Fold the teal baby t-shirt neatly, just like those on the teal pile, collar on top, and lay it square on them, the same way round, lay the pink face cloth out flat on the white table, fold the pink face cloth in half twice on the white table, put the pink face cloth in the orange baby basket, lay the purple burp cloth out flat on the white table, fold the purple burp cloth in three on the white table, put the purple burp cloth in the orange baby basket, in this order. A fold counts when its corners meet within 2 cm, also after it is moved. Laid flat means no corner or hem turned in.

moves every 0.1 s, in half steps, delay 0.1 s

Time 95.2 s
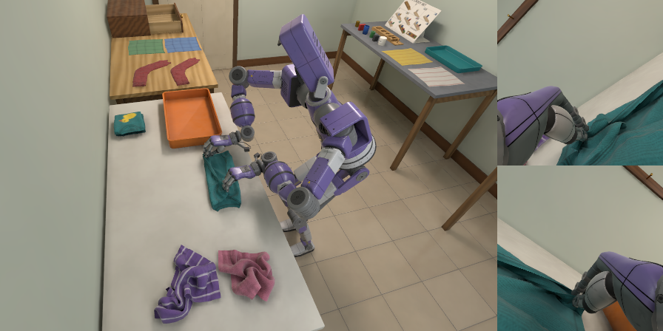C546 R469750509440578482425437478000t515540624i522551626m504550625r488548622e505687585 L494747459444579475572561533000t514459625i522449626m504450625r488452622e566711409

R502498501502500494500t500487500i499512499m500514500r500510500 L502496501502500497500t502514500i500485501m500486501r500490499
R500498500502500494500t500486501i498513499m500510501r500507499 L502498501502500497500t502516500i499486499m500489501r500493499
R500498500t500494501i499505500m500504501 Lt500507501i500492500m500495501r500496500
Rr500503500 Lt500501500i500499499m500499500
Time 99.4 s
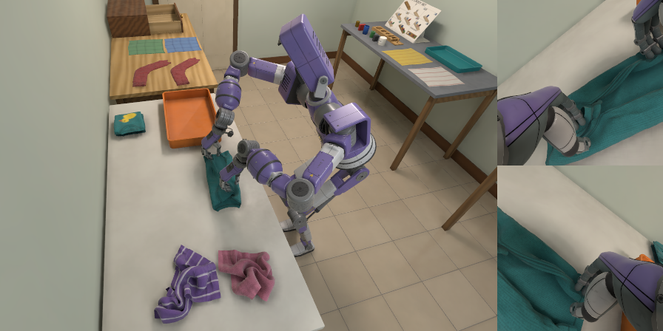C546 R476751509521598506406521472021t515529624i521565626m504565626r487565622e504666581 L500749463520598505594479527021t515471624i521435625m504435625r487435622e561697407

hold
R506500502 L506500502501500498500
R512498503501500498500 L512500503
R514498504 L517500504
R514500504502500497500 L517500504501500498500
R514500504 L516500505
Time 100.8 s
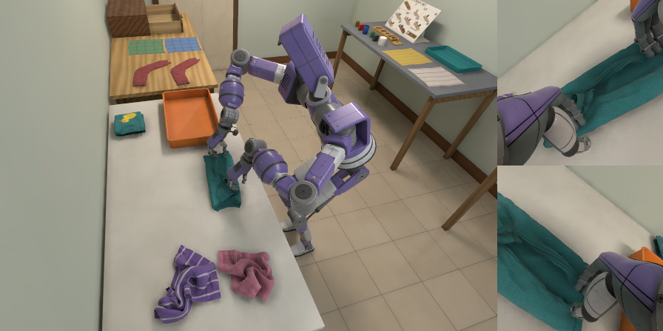C546 R484751512525596508408527473021t515529624i521565626m504565626r487565622e504665583 L509749465522597507593476528021t515471624i521435625m504435625r487435622e564698405

R502500501
hold
hold
hold
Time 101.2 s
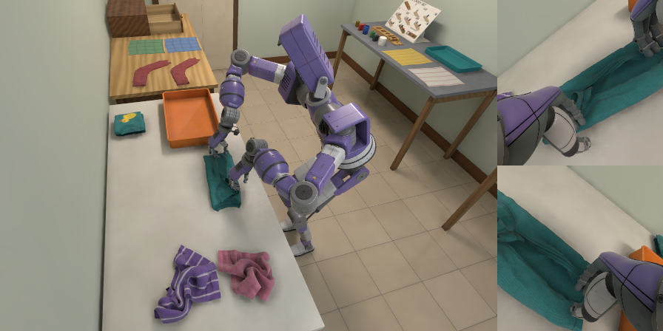C546 R485750512526596508408527473021t515529624i521565626m504565626r487565622e504666584 L510749466523597508593476528021t515471624i521435625m504435625r487435622e564698405

hold
R502490501499500502500t500497500i500503500m500503500r500503500 L503490499500504500500t500503500i500496500m500496500r500496500e501486496
R504478501498498503500t500495500i500505500m500505500r500505500 L506478499499506502500t500505500i500495500m500495500r500495500
R506464502496494507500 L509464497497510505500
R506458502496492509500 L510458495498516506500
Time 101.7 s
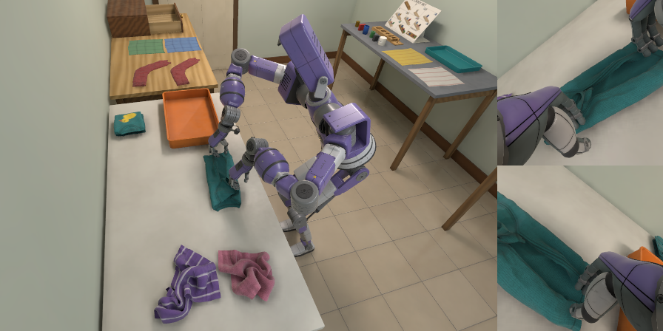C546 R485748512525597508408526472026t515526624i521568626m504568626r487568622e505665585 L510747465523597507594476526026t515474624i521432625m504432625r487432622e564696404

R504458501496488509500 L508456488498520506500r500499500
R501460498496486509500 L505458482497524508500
R498466499496484509500 L505462474499528509500
R497472498496484509500 L504464469501530510500
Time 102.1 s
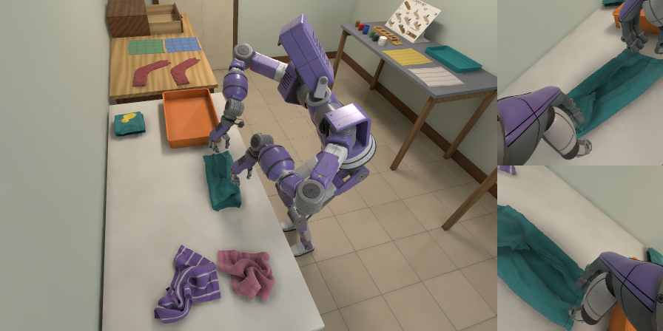C546 R486740512517598506409518464031t515524624i521570626m504570626r487570622e507660589 L512738463518598502597481513031t515476624i521430625m504430625r487430622e568692401

R497474498496482507500 L503466462501532510500
R497476498496482507500 L505472460500532507500
R494478498496482507500 L504476457501532506500
R494480498497482505500 L502480456503532507500
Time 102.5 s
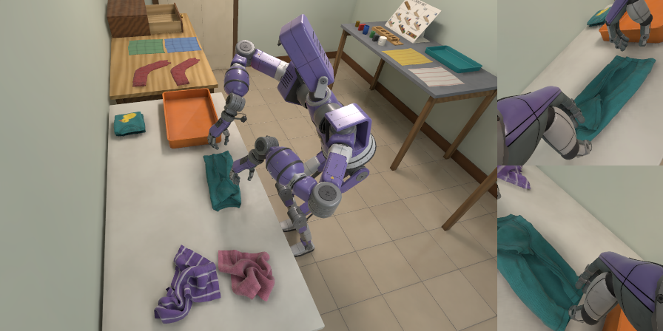C546 R485734512511599505413512452031t515524624i521570626m504570626r487570622e509658592 L513731456512599499599488491031t515476624i521430625m504430625r487430622e579687395

R496480499497482505500e509504520 L502482456503532507500
R496480499497482505500e509504520 L505484460501532506500
R496480499497482505500 L503486462501532506500
R495480497497482505500 L502486461501532506500
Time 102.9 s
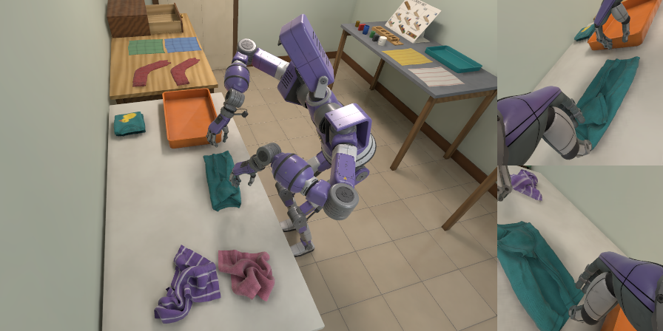C546 R484730511506600504420507441031t515524624i521570626m504570626r487570622e511658596 L513727447507600498594492468031t515476624i521430625m504430625r487430622e590684392

R496480495496482502500 L503488459502530504500
R496480495496482502500 L503488459502530504500
R498480496496482502500 L504490457502532504500
R498482496498484503500 L503490459502532504500
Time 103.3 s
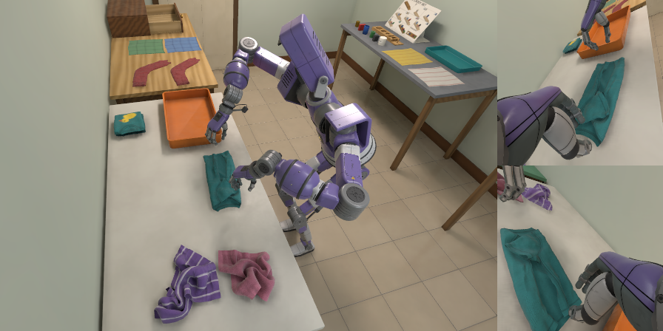C546 R483726510503600502428504431031t515524624i521570626m504570626r487570622e513657598 L514725438503600498585496448031t515476624i521430625m504430625r487430622e597683390

R497484493498482503500 L503492459502532501500
R497484493497482501500 L503492459502532501500
R497486493497484501500 L503496462502528501500
R499488494499486502500 L503496466501524503500
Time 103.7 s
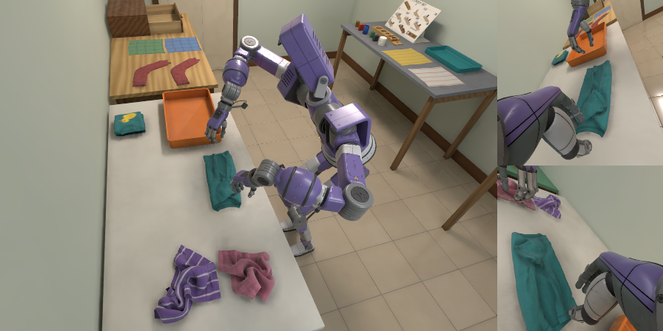C546 R482722509501600501437501422031t515524624i521570626m504570626r487570622e514656599 L514723430501600500571499430031t515476624i521430625m504430625r487430622e599682390

R501492496500490500500 L501498472500520500500
R499494497500492500500 L500500481500514500500
R498496499 L501502491500508500500
hold
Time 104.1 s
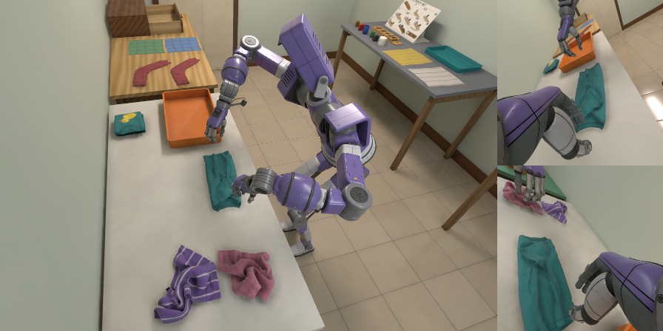C546 R482720508501600500444500417031t515524624i521570626m504570626r487570622e514655599 L515722424500600500560500420031t515476624i521430625m504430625r487430622e598683390

L500500500
hold
hold
R499500502
R496498509500502500500
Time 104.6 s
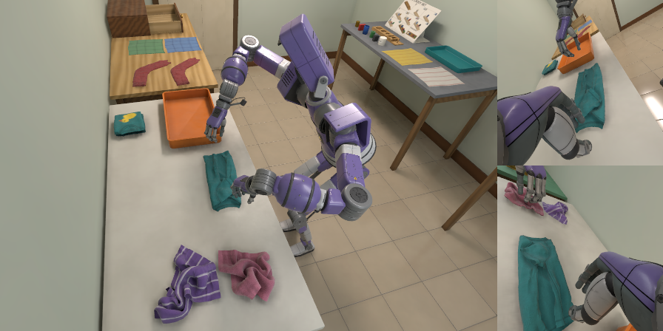C546 R482720508500600500444500417031t515524624i521570626m504570626r487570622e514655600 L515722424500600500559500419031t515476624i521430625m504430625r487430622e598683390

R490496520502504501500
R487494532503504502500e516490520
R483492541503506502500e521488523 Le500492500
R481490552503508502500e525488528
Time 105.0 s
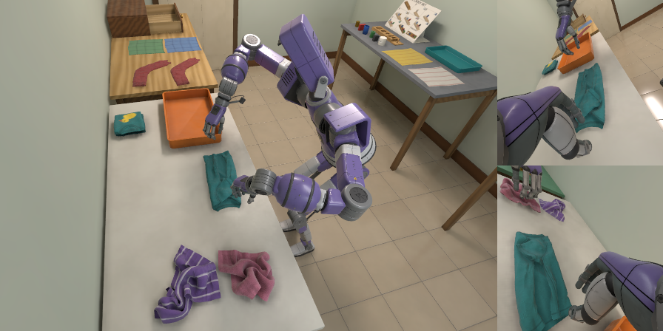C546 R480719513499600501442501418031t515524624i521570626m504570626r487570622e516655602 L515722424500600500559500419031t515476624i521430625m504430625r487430622e598683390

R477488561502510504500e530488534
R479488570502512504500e536492540
R480488578503512502500e543492544
R484486580502512501500e545494544
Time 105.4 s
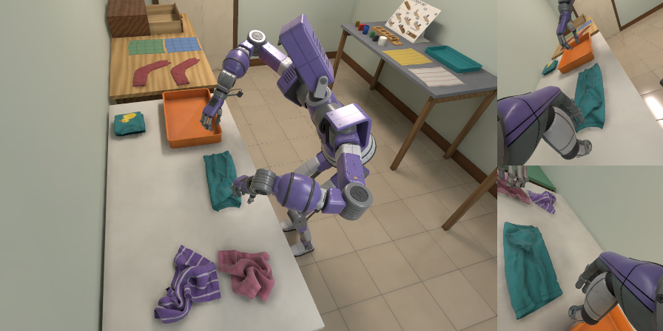C546 R475717526497600503436501423031t515524624i521570626m504570626r487570622e522653609 L515722424500600500559500419031t515476624i521430625m504430625r487430622e598682390

R486486584497514501500e551504550
R492490583496514499500e554510552
R499496578494512498500e553516547 L500500500
R505498570489510498500e555528548
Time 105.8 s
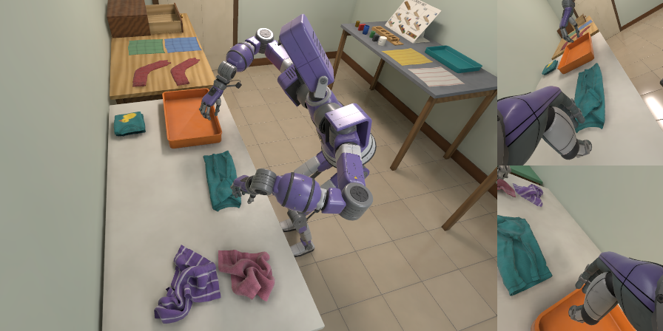C546 R473714544497600501429499429031t515524624i521570626m504570626r487570622e532653619 L515722424500600500559500419031t515476624i521430625m504430625r487430622e598682390

R511504560485508497500e554538545
R514508548482506495500e549548539
R513506535477506495500e545564537
R504496524473506497500e537572527
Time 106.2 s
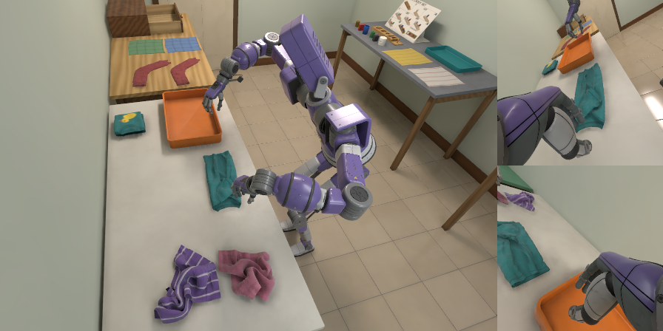C546 R475715555500599489425492434031t515524624i521570626m504570626r487570622e544661629 L515722424500600500559500419031t515476624i521430625m504430625r487430622e598682390

R496490514472506499500
R486500510472504499500e515596507
R477522509476502496500e501604496
R471546498480498494500e484608480
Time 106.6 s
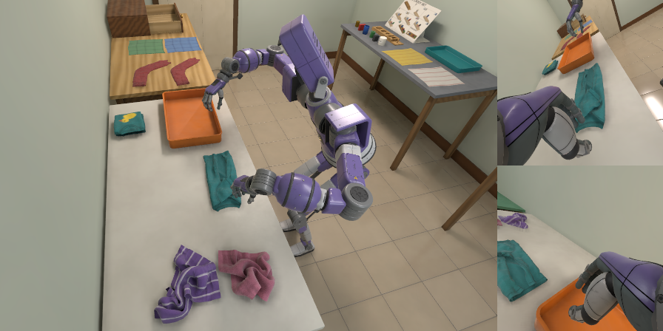C546 R474715557500595469423480439031t515524624i521570626m504570626r487570622e550679633 L515722424500600500559500419031t515476624i521430625m504430625r487430622e598682390

R471554471485494493500e468602465
R472556444487486494500e454600449
R475548417489480495500e442586436
R481538397492474497500e433566428
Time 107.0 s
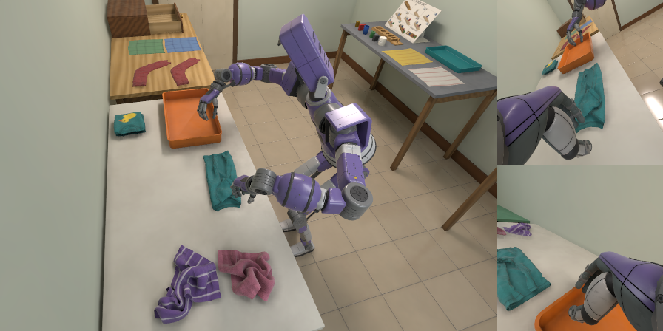C546 R468725549507591459426477436031t515524624i521570626m504570626r487570622e544701626 L515722424500600500559500419031t515476624i521430625m504430625r487430622e598682390

R489528378496468499500e425552418
R497514369498464503500e424534412
R504504362501460506500e422518404
R509494365506460509500e426502404
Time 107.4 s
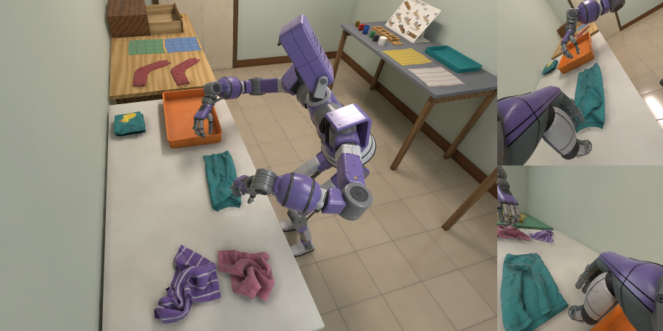C546 R467730524518590459443475421031t515524624i521570626m504570626r487570622e528712609 L515722424500600500559500419031t515476624i521430625m504430625r487430622e598682390

R515488367510460511500e430488402
R521482375512462515500e437476406
R523478391513464516500e447468413
R527478400515464517500e453462415
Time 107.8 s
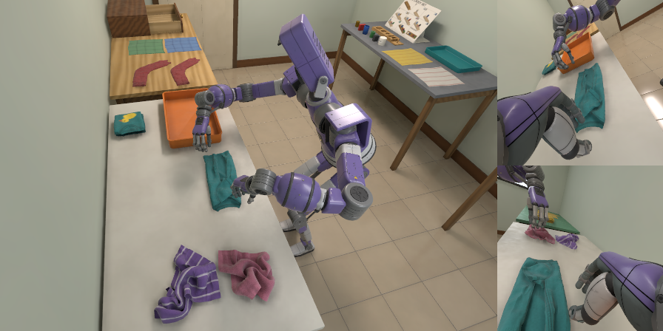C546 R471728497520594472471479407031t515524624i521570626m504570626r487570622e514710589 L515722424500600500559500419031t515476624i521430625m504430625r487430622e598682390

R525476414516468520500e460458422
R524478423516470520500e468456429
R523480436517474518500e475458436
R519482448515478517500e481460445
